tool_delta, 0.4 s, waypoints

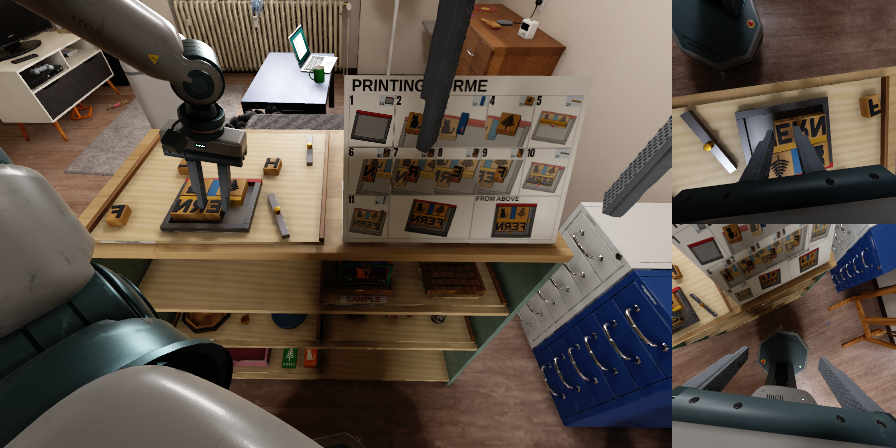R 138 139 196, 0 100 0, 83 0 -56, 128. L -250 427 458, -19 98 0, -98 -19 1, 35. Base. Camera 472, 0 73 68, 100 0 0

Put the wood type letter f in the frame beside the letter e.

R500500500500500500500 L500511475500500505500 B500500500
